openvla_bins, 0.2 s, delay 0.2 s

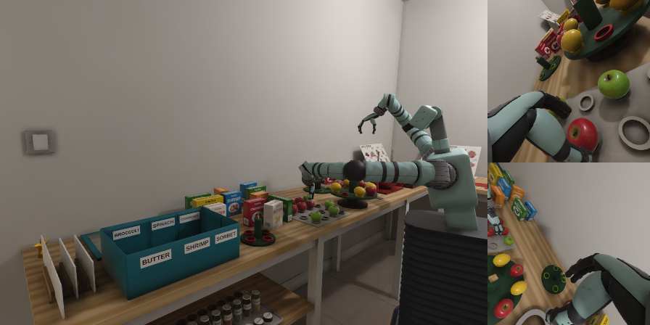R 717 -177 1670, 0 99 15, -83 -9 56, 55, tips 13 5 104, 18 73 105, 3 73 105. L 360 196 1542, -1 99 15, -33 14 -94, 63, tips 13 -1 105, 18 -77 106, 3 -77 105. Base. Camera 479, 1 -99 -15

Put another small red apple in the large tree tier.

128 128 128 128 128 128 178 128 128 128 128 128 128 128 128 128 128 132 128 128 128 128 169 128 127 128 128 129 128 128 130 128 128 128 128
